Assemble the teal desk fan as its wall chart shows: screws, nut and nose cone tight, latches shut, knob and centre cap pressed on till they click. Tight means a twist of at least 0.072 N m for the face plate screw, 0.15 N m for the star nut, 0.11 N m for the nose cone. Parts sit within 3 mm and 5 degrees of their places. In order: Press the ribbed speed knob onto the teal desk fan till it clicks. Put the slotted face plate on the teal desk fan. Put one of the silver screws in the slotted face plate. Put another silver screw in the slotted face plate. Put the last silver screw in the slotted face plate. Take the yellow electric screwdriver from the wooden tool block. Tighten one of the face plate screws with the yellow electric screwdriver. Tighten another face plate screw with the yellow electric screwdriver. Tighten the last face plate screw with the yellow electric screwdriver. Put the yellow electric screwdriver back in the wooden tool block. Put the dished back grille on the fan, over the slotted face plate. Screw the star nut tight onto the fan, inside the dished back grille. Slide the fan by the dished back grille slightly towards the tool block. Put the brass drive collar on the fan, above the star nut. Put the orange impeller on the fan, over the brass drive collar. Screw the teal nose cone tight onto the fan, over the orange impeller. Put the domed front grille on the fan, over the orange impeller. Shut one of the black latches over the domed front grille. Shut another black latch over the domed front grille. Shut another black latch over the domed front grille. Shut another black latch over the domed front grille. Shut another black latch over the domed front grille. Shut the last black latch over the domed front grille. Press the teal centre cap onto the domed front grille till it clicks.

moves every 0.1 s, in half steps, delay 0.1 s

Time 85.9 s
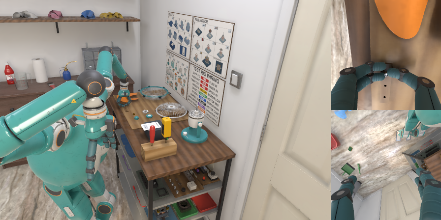C526 R456609388501600500516500599126t500425646i512574647m488574647e394584360 L425700668496600499592504539003t500511629i512492631m488491631e407585624

L500496500
L500496500
hold
hold
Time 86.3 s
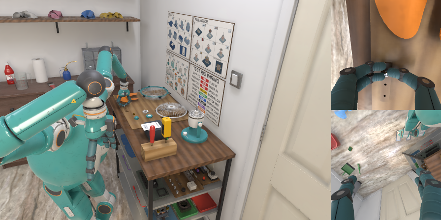C526 R456609388501600500516500599126t500425646i512574647m488574647e394584360 L425699668496600499592504539003t500511629i512492631m488491631e407584624

hold
L500478498
L507456495
L532452479500506500500
L560462457500512500500
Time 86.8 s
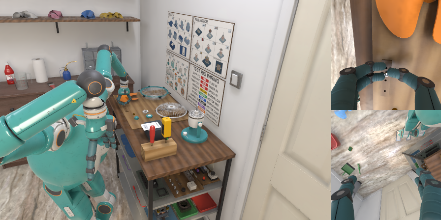C526 R455609388501600500516500599126t500425646i512574647m488574647e394584360 L426693667496600499592504539003t500511629i512492631m488491631e405579622

L581468445500514500500
L588472442500516500500e513480491
L590474438498518500500e513488495
L590474440498518500500e516492498
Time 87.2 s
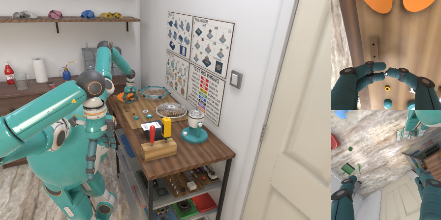C526 R456609388501600500516500599126t500425646i512574647m488574647e394584360 L443686655496600500596504528003t500511629i512492631m488491631e407574619

L590476438500518500500e522498500
L592474438500518500500
L590474438498516500500
L590474438498516500500
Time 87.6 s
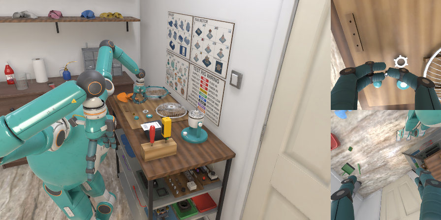C526 R456609388501600500516500599126t500425646i512574647m488574647e394584360 L462680642496600500599504515003t500511629i512492631m488491631e413574620

L590474438500518500500
L590474440500518500500
L590476440498518500500
L590476438498518500500
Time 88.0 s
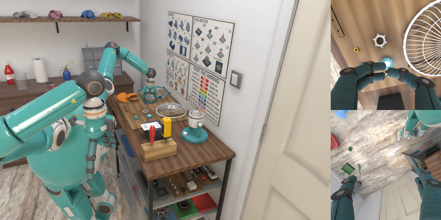C526 R456609388501600500516500599126t500425646i512574647m488574647e394584360 L482674629495600500600505502003t500511629i512492631m488491631e421580622

L590474438500516498500
L592474438500518498500
L590474438500518500500
L590474438500518500500
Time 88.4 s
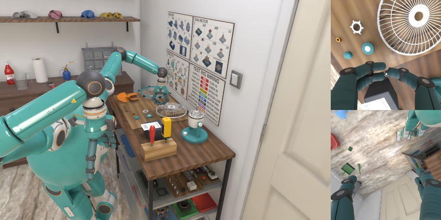C526 R455609388501600500516500599126t500425646i512574647m488574647e394584360 L501669615496600501599504488003t500511629i512492631m488491631e435590625

L590474438500518500500
L590474438500518500500e588556482
L590474438500516500500e591544468
L590474438500518500500e596542457
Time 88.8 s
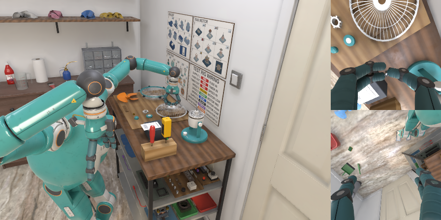C526 R456609388501600500516500599126t500425646i512574647m488574647e394584360 L520663602496600501597504475003t500511629i512492631m488491631e453603622

L588476436502518500500e595536447
L588476438502518500500
L586472442500516498500
L580480445500516500500
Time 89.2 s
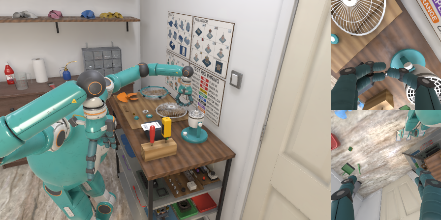C526 R456609388501600500516500599126t500425646i512574647m488574647e394584360 L539657589495600502593505463003t500511629i512492631m488491631e473609608

L569486452502514500500
L558494459502512498500
L541508474
L523520486
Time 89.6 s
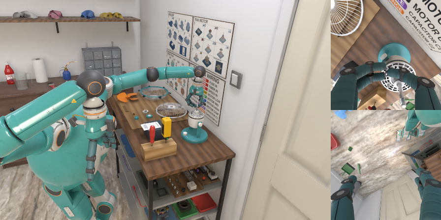C526 R456609388501600500516500599126t500425646i512574647m488574647e394584360 L553655579495600503589505454003t500511629i512492631m488491631e485610595

L511516495
L502506498
hold
hold
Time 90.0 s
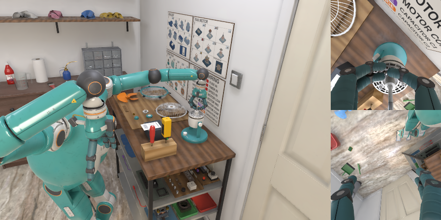C526 R456609388501600500516500599126t500425646i512574647m488574647e394584360 L555657578496600503589505454003t500511629i512492631m488491631e486610593

hold
L502504502
L504508504
L504508504
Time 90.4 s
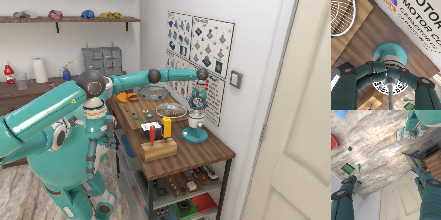C526 R456609388501600500516500599126t500425646i512574647m488574647e394584360 L555658578496600503589505454003t500511629i512492631m488491631e486611593

L502506502
L500504500
hold
L500502500
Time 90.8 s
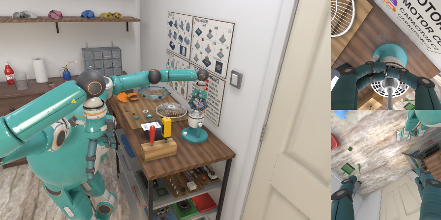C526 R456609388501600500516500599126t500425646i512574647m488574647e394584360 L556659579496600503589505454003t500511629i512492631m488491631e486611593

hold
L500500500
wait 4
L500502500
hold
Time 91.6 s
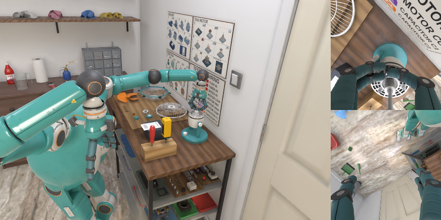C526 R456609388501600500516500599126t500425646i512574647m488574647e394584360 L556659579496600503589505454003t500511629i512492631m488491631e486611593

L500504500
L500504500
L500504500
hold
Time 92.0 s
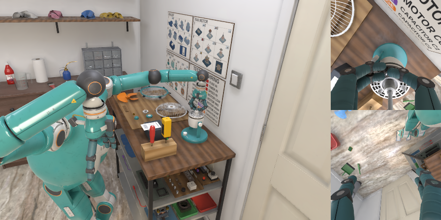C526 R456609388501600500516500599126t500425646i512574647m488574647e394584360 L556660579496600503589505454003t500511629i512492631m488491631e486612593

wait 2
L500502500
L500504500
L500504500
L500504500
